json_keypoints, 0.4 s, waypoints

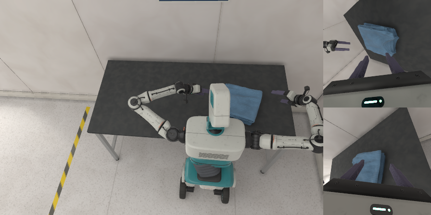R 466 -452 1020, 56 44 -70, -22 -73 -64, 98. L 420 50 1091, 32 -68 -66, 22 73 -65, 65. Base. Camera -566 109 2553, 50 14 -86, 12 -99 -9
{"right": {"points": [399.0, -505.1, 1104.0, 479.4, -408.7, 1057.9, 453.3, -495.3, 982.2]}, "left": {"points": [380.9, 131.1, 1170.5, 429.0, 80.9, 1063.9, 410.4, 18.6, 1118.8]}, "base": [0.0, 0.0, 0.000]}

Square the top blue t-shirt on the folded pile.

{"right": {"points": [357.7, -515.7, 1149.1, 439.8, -411.4, 1109.5, 409.4, -512.7, 1020.7]}, "left": {"points": [359.8, 148.2, 1188.0, 412.8, 115.9, 1065.4, 383.9, 17.9, 1151.7]}, "base": [-0.2, 0.0, 0.000]}
